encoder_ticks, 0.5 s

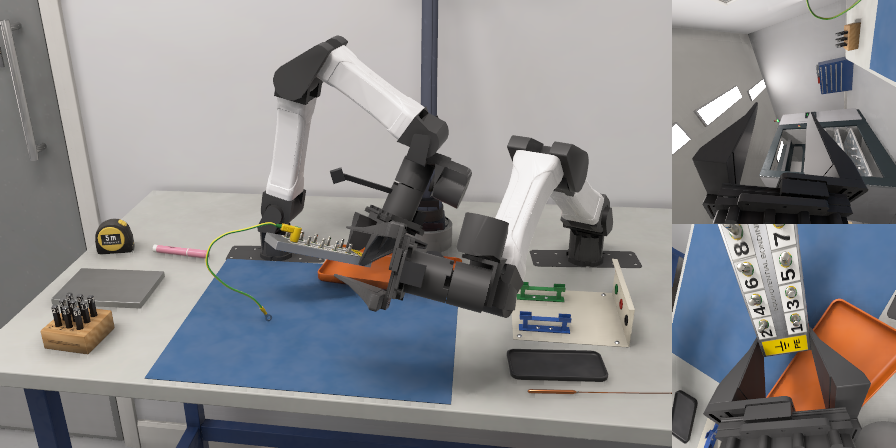R joints 74 12 113 73 117 -39, 216 -124 931, 36 -39 -85, -86 -49 -14, 60. L joints 28 54 75 -70 22 92, 456 -112 1053, -15 -97 19, 41 -24 -88, 65. Camera 1370 -10 1513, -90 -12 -41, -11 99 -4
2892,2181,3333,2880,3381,1602,60,2371,2660,2907,1256,2301,3095,65

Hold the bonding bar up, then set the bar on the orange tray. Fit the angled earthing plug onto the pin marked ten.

2911,2298,3150,2903,3268,1783,49,2245,2557,2998,1357,2366,3058,65
